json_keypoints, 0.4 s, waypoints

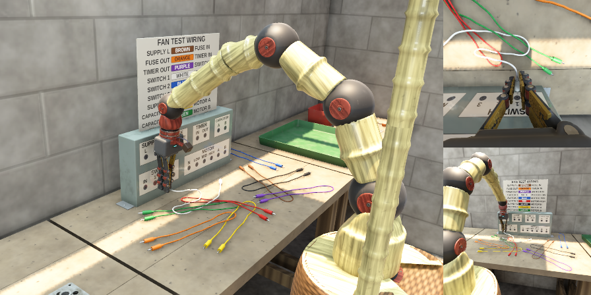R 708 8 73, 8 0 -100, -3 100 0, 11. Base. Camera -177 928 681, 55 -76 -35, -80 -60 4
{"arm": {"points": [697.7, 8.0, 192.5, 708.0, -7.2, 73.0, 707.1, 23.4, 72.9]}, "base": [0.0, 0.0, 0.000]}

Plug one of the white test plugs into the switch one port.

{"arm": {"points": [704.8, 7.1, 193.6, 715.0, -3.1, 74.0, 714.4, 17.4, 74.0]}, "base": [-0.1, -0.2, 0.001]}
